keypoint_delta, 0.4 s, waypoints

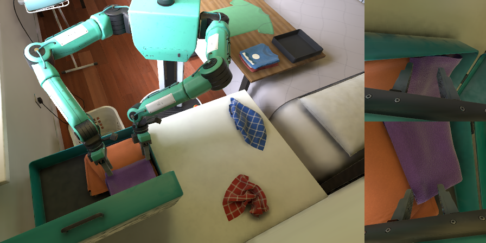R -293 990 390, 35 81 -48, 26 -57 -78, 44. L -140 994 467, 13 81 -57, 41 -57 -71, 44. Base. Camera 1847, 2 84 55, 100 -3 0

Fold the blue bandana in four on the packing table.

R494485515502500500502500500 L495485515500500500500500500 B500500499
